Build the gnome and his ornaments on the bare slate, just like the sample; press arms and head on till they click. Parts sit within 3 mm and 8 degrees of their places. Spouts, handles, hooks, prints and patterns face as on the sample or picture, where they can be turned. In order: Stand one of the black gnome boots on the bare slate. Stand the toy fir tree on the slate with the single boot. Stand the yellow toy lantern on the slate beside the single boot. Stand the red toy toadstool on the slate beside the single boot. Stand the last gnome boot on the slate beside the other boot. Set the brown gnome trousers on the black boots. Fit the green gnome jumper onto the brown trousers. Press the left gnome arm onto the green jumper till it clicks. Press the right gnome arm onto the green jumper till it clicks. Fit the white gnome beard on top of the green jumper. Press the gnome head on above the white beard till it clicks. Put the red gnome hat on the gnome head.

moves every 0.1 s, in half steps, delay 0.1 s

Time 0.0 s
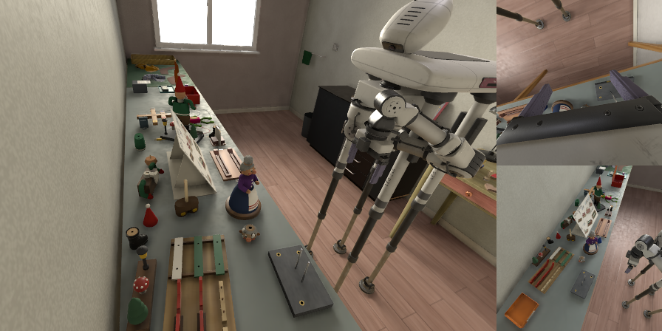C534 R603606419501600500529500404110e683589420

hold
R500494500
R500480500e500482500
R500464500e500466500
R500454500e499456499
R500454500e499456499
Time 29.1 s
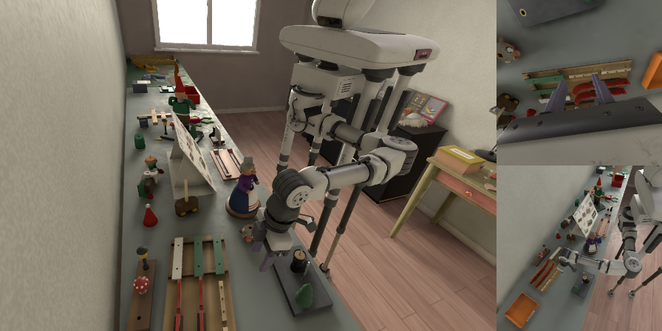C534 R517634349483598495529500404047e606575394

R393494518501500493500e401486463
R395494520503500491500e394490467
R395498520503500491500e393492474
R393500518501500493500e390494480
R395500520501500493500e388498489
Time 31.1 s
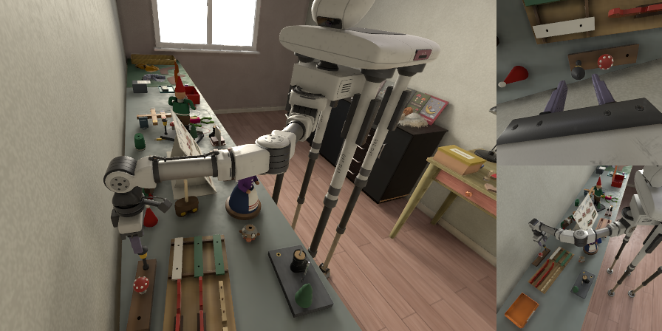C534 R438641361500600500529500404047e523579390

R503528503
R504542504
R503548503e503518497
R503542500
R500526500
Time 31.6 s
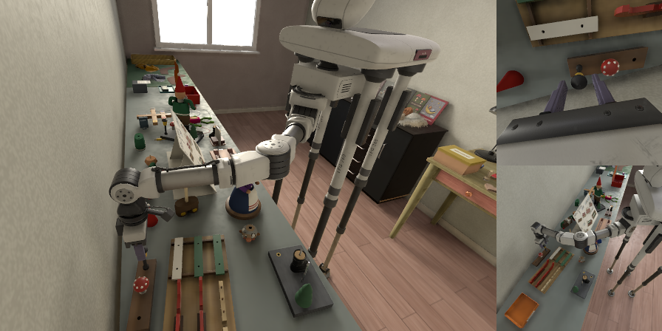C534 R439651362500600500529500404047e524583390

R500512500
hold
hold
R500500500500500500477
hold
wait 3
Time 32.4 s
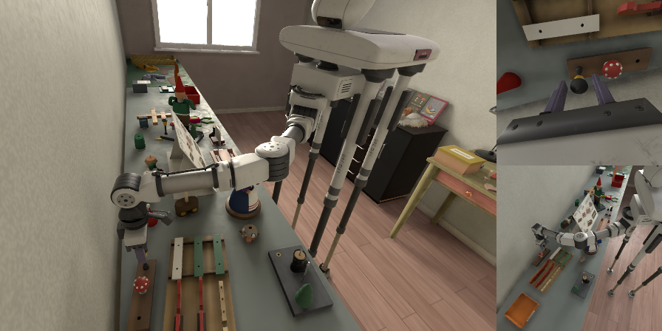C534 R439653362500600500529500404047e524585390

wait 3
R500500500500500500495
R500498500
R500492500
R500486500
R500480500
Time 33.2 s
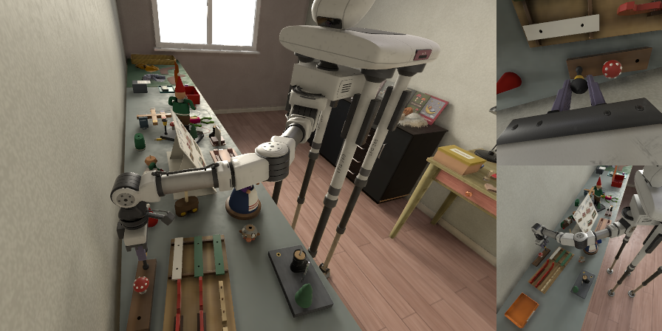C534 R439653362500600500529500404029e524584390

R500478500
R500482500
hold
R500498500
hold
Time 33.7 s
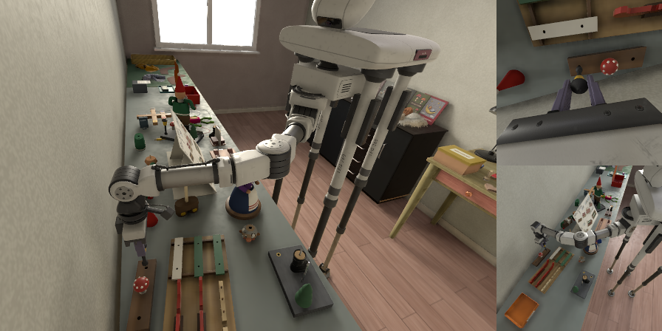C534 R439648362500600500529500404029e524582389

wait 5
R500488500
R503472500
R519450504e527466492
R540434507
R574434511
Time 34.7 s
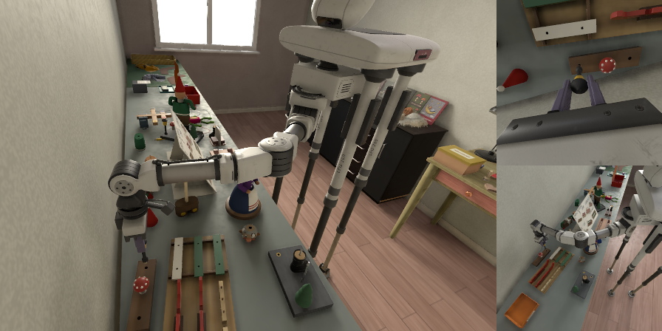C534 R440643362500600500529500404029e526579389

R604446517e615460470
R624462519e632464475
R631476523e635474486
R631486523e634482496
R632492522501500499500e633486506
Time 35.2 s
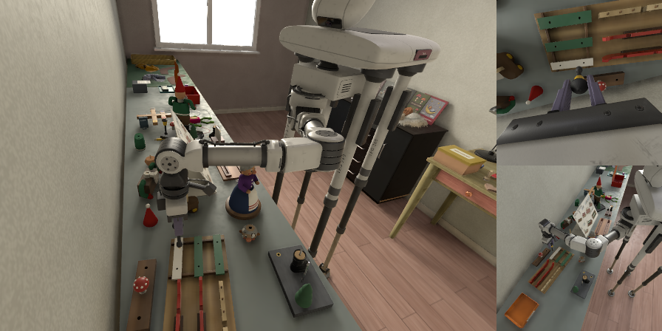C534 R468630368500600500529500404029e557569383

R634496523e634490518
R634500523e630492528
R634504523e630496539
R634508523500500500500e626502549
R632516522e624506558
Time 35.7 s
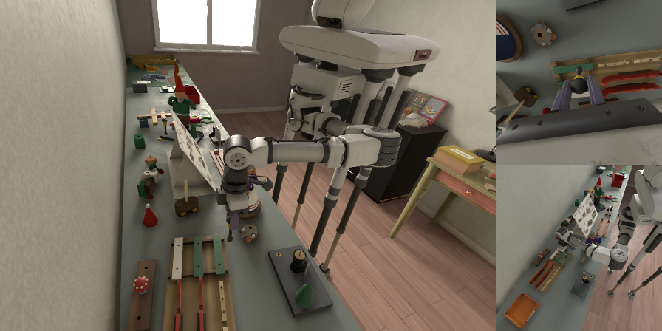C534 R501629374500600500529500404029e593566389

R630526522e616510566
R615540520501500499500
R595550515500500497500
R564556510
R536556506
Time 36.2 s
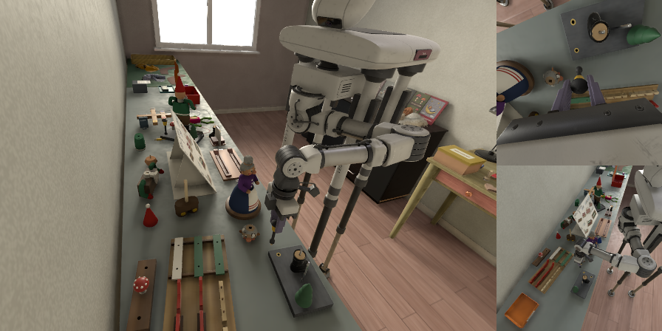C534 R536638381500600500529500404029e622570406

R514542502e510516507
R504526501e500506500
R503512500
hold
hold
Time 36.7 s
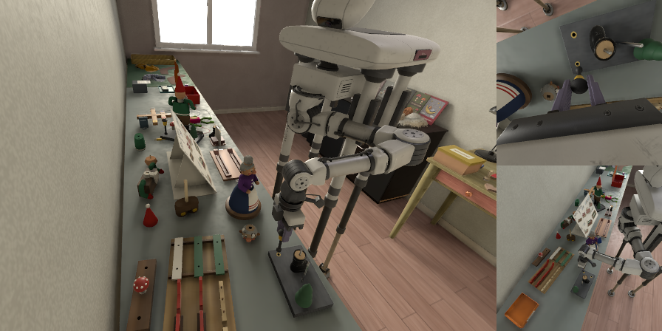C534 R541647382501600500529500404029e625575409

R499500499
hold
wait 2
R501502501
R504504504
R504506504
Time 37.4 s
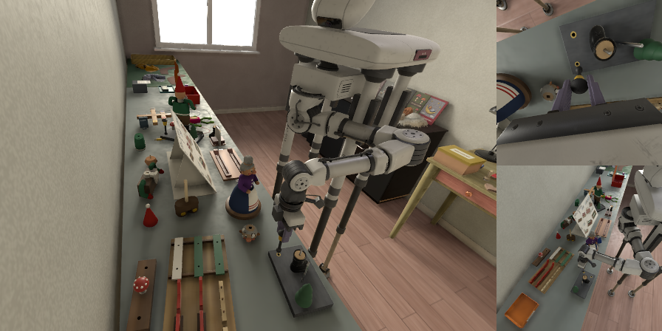C534 R541648382501600500529500404029e625575409

R504506504
R504508504
R503510503
R501510501
R500510500
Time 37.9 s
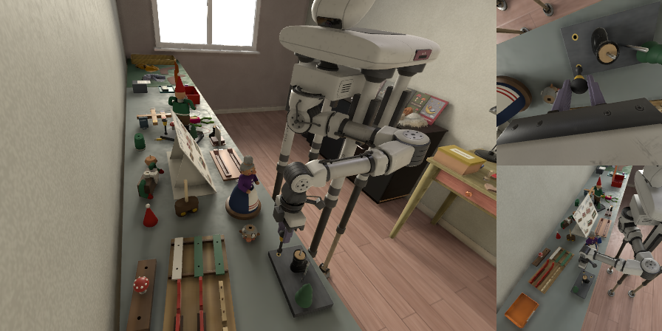C534 R542650383501600500529500404029e626576410

R500512500
R500512500
R500510500
R500510500
R500510500
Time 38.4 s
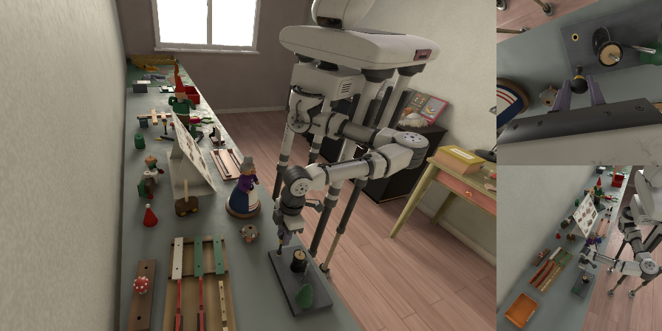C534 R542653383501600500529500404029e626578410

R500510500
R500510500
R500510500
R500510500
R500498500
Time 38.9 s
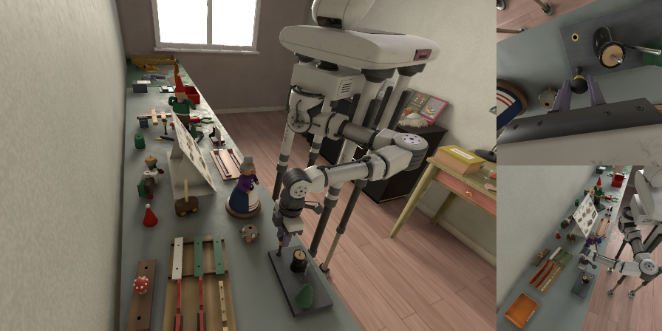C534 R542654383501600500529500404029e626579409

hold
hold
hold
hold
hold
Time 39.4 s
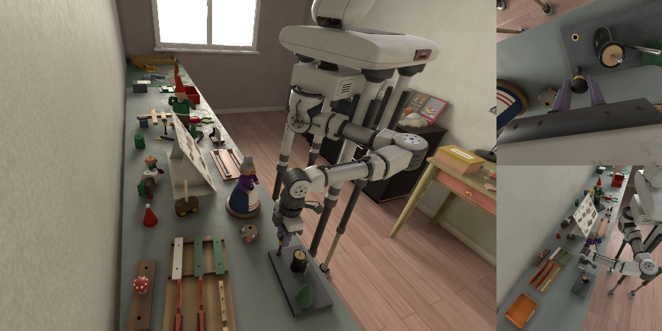C534 R542654383501600500529500404029e626579409

R500498500500500500519
hold
hold
hold
hold
hold
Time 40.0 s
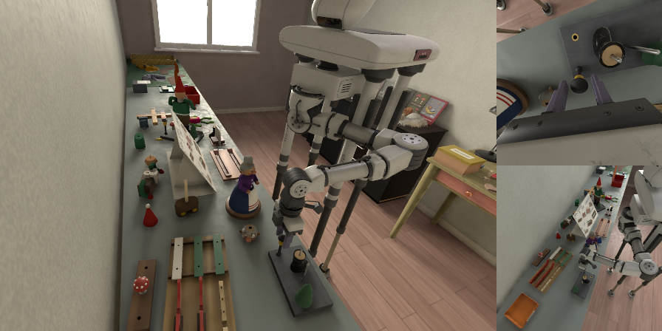C534 R542654383501600500529500404048e626579409

R500492500
R500480500
R499464499
R496444499
R477438492501498501500
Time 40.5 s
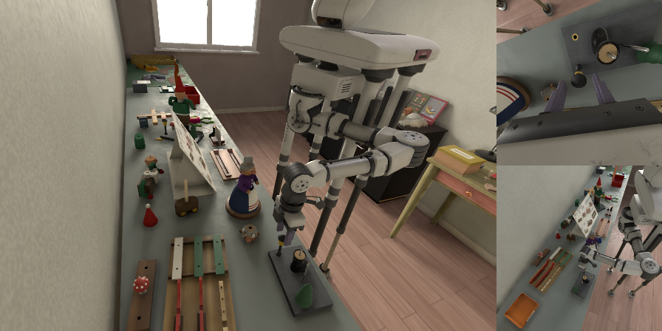C534 R542648383501600500529500404048e626577410

R451448482e461472466
R427464473500496500500e436478446
R410480468500494500500e418490438
R400490464500492500504e408498437
R398496463500492500500e404502441
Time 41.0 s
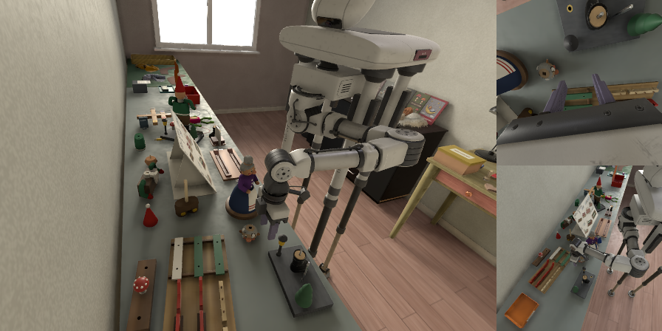C534 R525637376501600500533500406048e614571400

R398500463501492501507e402502450
R398502463501492501500
R400504464499492501500
R400508464499492501500
R400510464500492500500e396510477
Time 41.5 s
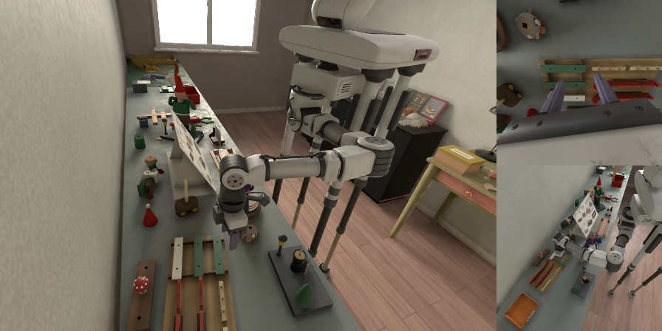C534 R497637365501600501540501408055e587572386

R401512463500492500500e395508484
R401512463499492501503e395512490
R401514463499492501500e394516497
R401516463497492500500e390518504
R401520463499492499500e386522514
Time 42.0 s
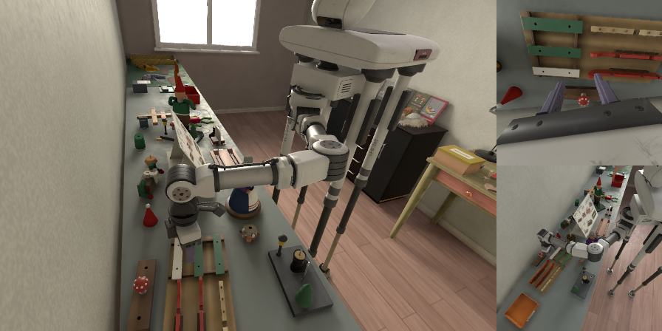C534 R469640355500600501547501412055e557576382

R405526464500494500500e385524521
R410530465499494501500
R425538469
R445542477
R468540484
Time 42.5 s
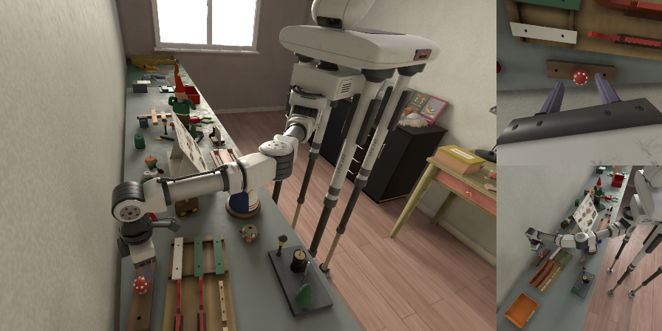C534 R447646347500600502551501414058e526583389

R486530492
R497518497500498500500
R500508497
hold
R500502500
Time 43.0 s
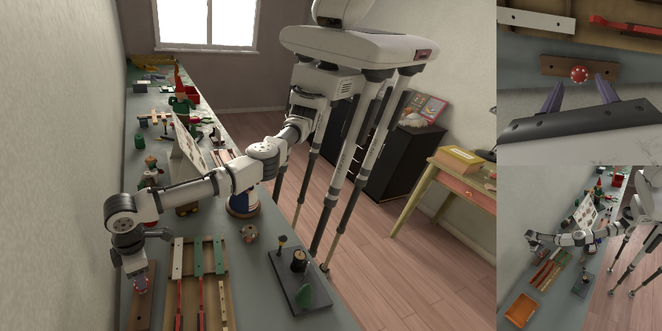C534 R442653344500600501552501415058e517587393

hold
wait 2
R500512500499502499500
R500526500
R499542499
R500548497
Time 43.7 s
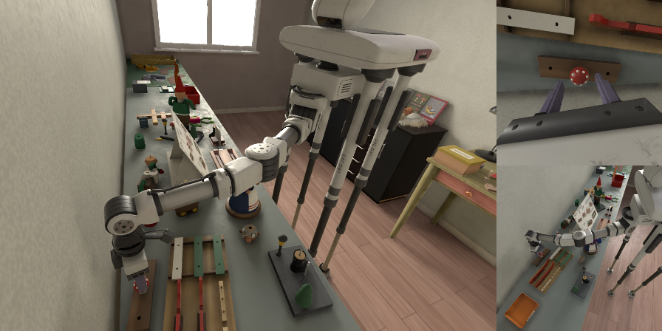C534 R442656344501600501551500414058e517589393

R500540500
R500524500499500501500
R500512500
hold
hold
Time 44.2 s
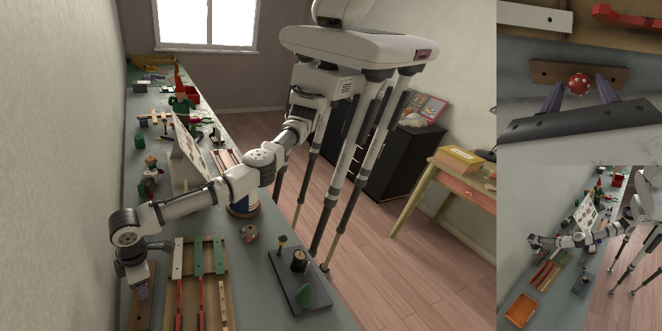C534 R442665344500600500551500414058e516594394

R500500500500500500475
hold
hold
hold
hold
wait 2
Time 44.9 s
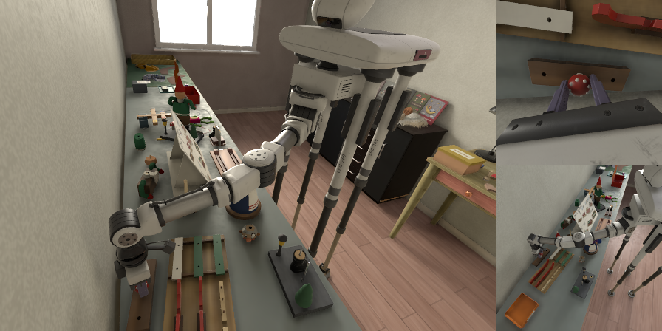C534 R442665344500600500551500414039e516594394

R500498500
R500496500
R500488500
R500482500
R500478500e500482497
R500480500
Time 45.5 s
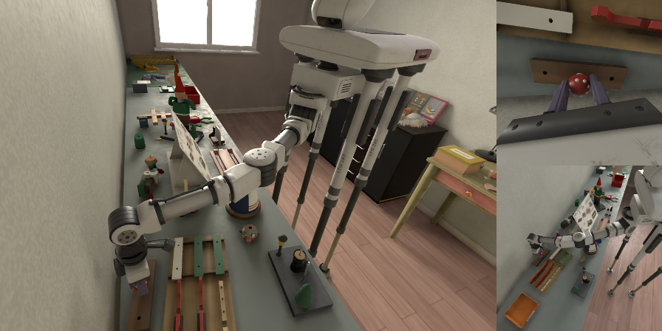C534 R442663344500600500551500414039e517593394

R500486500
hold
hold
hold
R500488500
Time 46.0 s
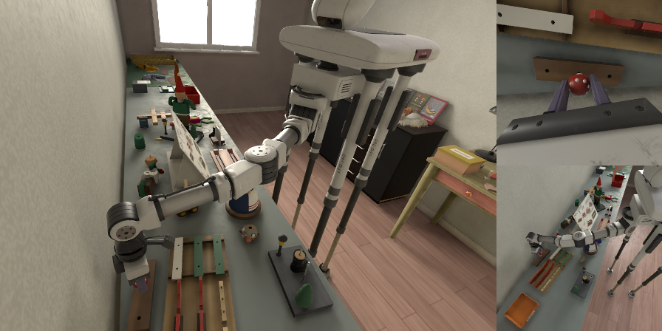C534 R442660344500600500551500414039e517590393

R504474501500504500500
R520456505500514500500
R540442510500526500500
R569434517500542500500e600454457
R590434523501554501500e624452460
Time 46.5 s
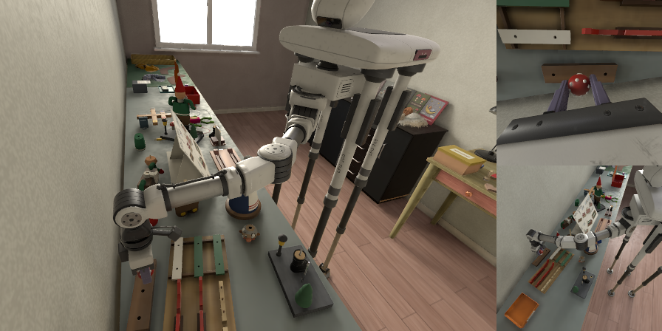C534 R448649346500600499538499408039e525585389

R600442527503562500500e623460470
R600448527501566499500e615468481
R596456526501568499500e607472490
R592460525501566501500e600476498
R580468522503560500500
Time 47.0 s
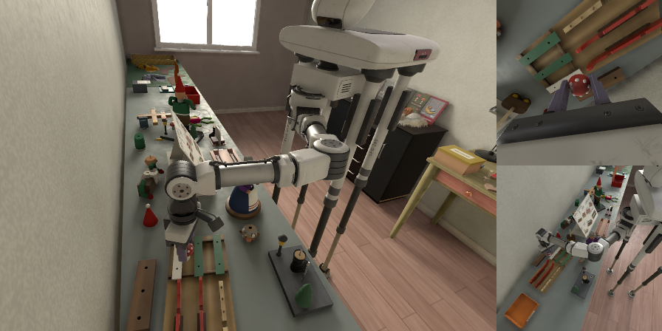C534 R475635354500600499480499402039e558575382

R569474520501552499500
R552482515500540500500
R540486510500530500500
R529490507501522499500
R521492506501518499500
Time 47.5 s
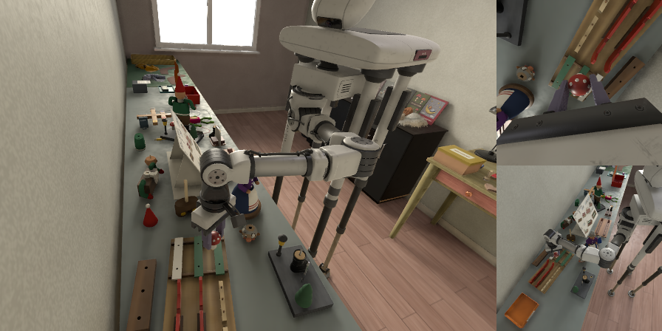C534 R490630358500600500443500418039e576572384

R513496504500510500500
Re504492501
hold
hold
B499500500
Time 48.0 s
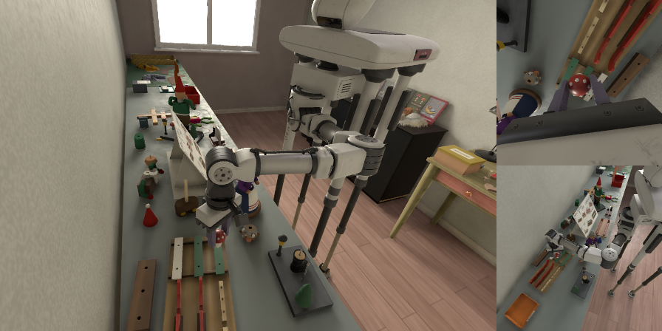C534 R492629359500600500439500421039e579571384

B491497500
B477493500
B465490500
B464490500
B474493500
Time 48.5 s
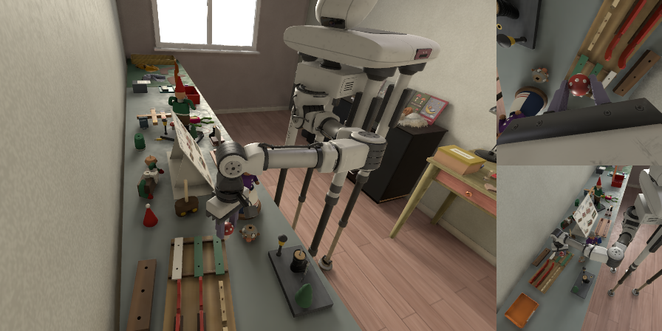C534 R499629368500600500439500421039e584571392

hold
hold
hold
hold
hold
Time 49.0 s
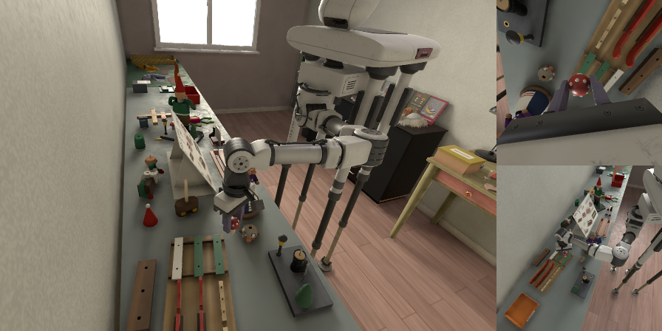C534 R501629372500600500439500421039e588571397

hold
hold
R511492502500508500500
R526486508500518500500
R539486511500528500500
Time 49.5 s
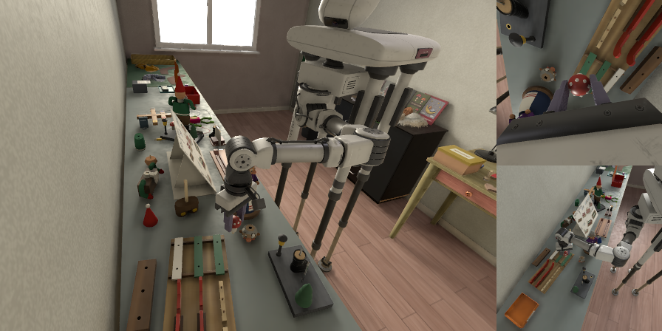C534 R502628372500600500437500422039e589571397

R550486514500538500500
R567484519500552500500e567494522
R584482524500562500500e582496529
R596484526500566500500e589502536
R599492526501568499500e589512542
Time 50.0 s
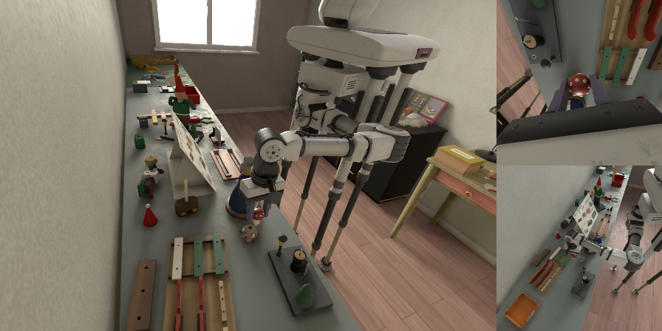C534 R521624378500600500408499460039e605570402

R600508527501568499500e591520549
R600526527500568497500e587528553
R587554524499564499500e577540552
R570578519500560500500e561550546
R546590512501552499500e539550531
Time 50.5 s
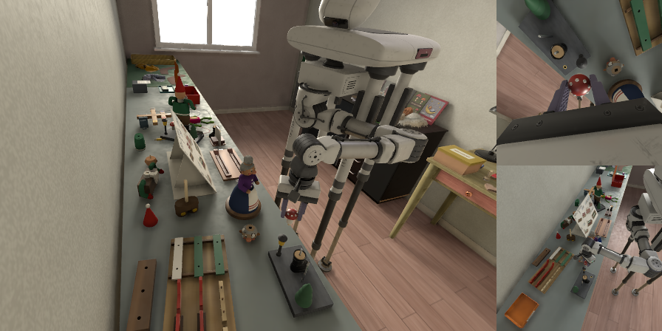C534 R544629384500600499401500516039e628577416

R526590508501542499500
R513576504499526499500
R506556503499514501500
R503540500500506500500
R501528499
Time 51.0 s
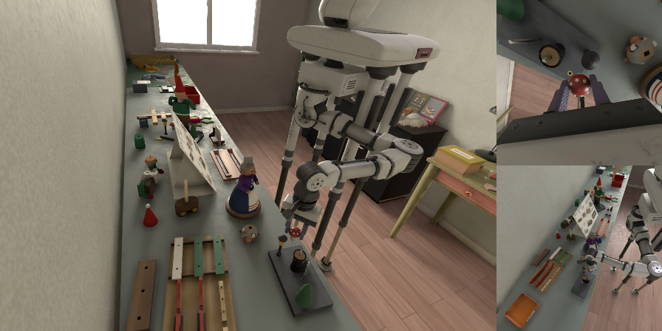C534 R552651387500600500412500548039e634589422

R500518500
hold
hold
R500500500
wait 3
R513504498
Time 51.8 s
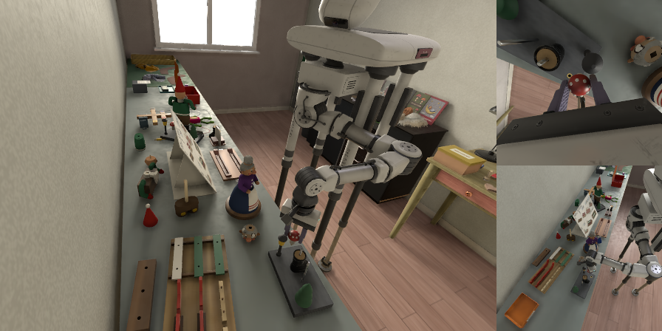C534 R552655387500600500412500548039e634591422

R525510496497500500500
R532520495496500502500e525500526
R535530494
R524528495499500501500
R510522498
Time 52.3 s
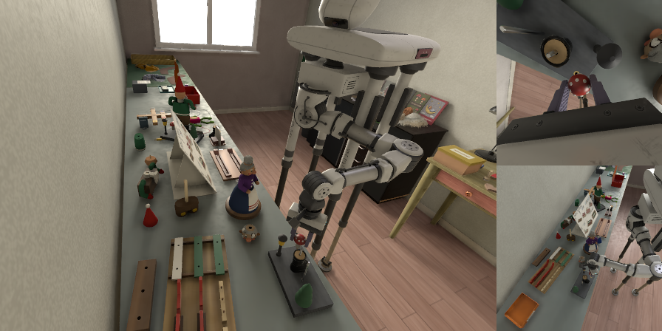C534 R558659386499600498412500548039e639592427

R501512501
R500504500
hold
hold
hold
R500504500
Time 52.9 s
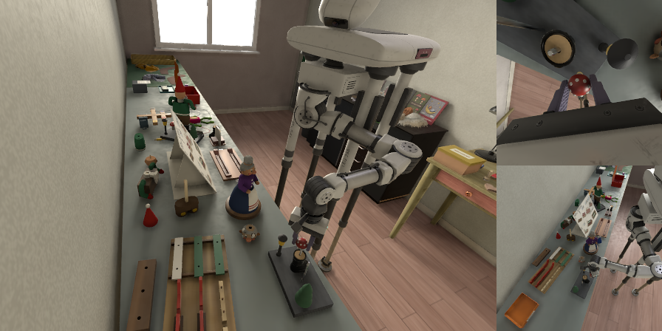C534 R559662386499600498412500548039e639594428

R500508500
R500510500
R500510500
R500510500
R499512499
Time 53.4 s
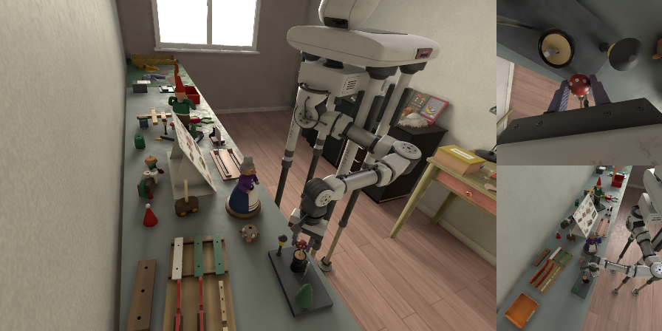C534 R559664386499600498412500548039e639595428

R500510500
R500510500
R500510500
R500508500
hold
R500500500
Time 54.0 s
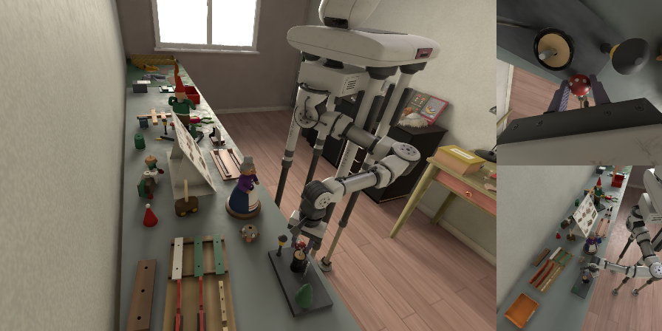C534 R559666386499600498412500548039e639596428

R500498500
hold
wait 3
R500500500500500500519
R500498500
hold
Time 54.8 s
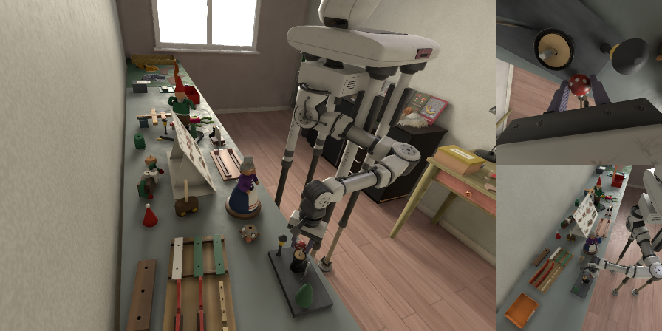C534 R559666386499600498412500548039e639596428

hold
hold
hold
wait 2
R500488500
R500472500
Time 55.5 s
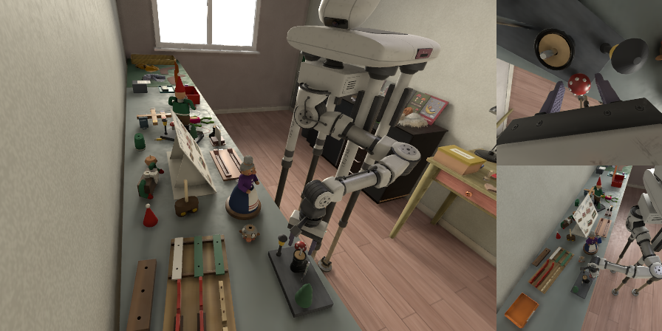C534 R559665386499600498412500548058e639596428

R500444500
R497418503500498500500
R495394506500494500500
R489380512500492500500e500438494
R481376523500490500500e491430492
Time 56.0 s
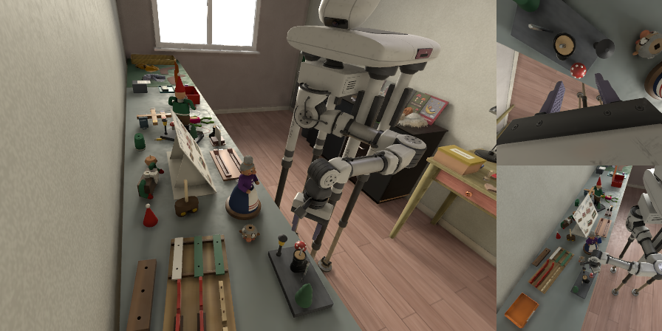C534 R558644387499600497411500545058e640588428

R473378535501488501500e487434491
R462388550501486501500e481436488
R453398565503486500500e472434483
R444416581503486500500e465440479
R437430592500484500500e461440477
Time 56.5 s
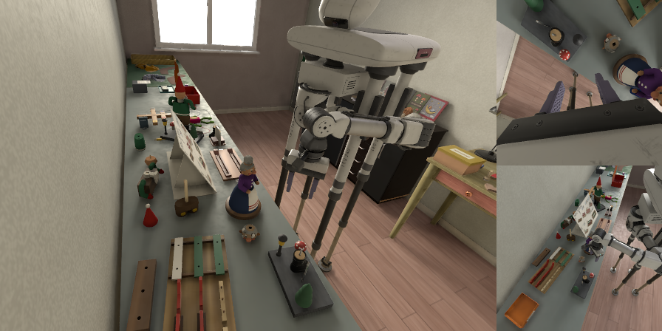C534 R549614399500600498406500534058e636569425

R433446602501484501500e452440475
R433460607501484501500e445438474
R432472612503482500500e435436473
R431480616503482500500e419452461
R432488617503482503500e400482446
